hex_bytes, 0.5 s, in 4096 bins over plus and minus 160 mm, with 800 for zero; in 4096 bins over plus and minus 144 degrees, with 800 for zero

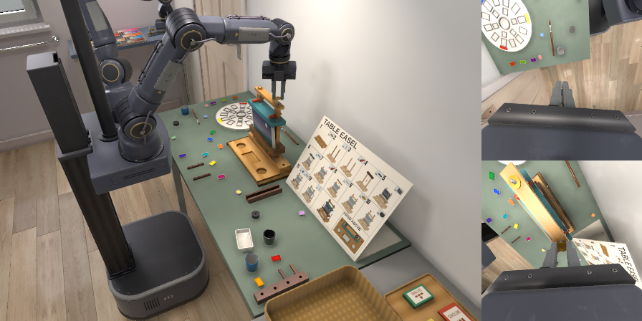R 110 599 1128, -1 100 0, 100 1 -9, 17. L -332 584 1596, 1 100 0, -99 1 -16, 2. Base. Camera 911, -2 62 79, 100 4 0

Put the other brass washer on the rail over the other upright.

7FE7FB88F800800800E5B800800800800800800F25800800800
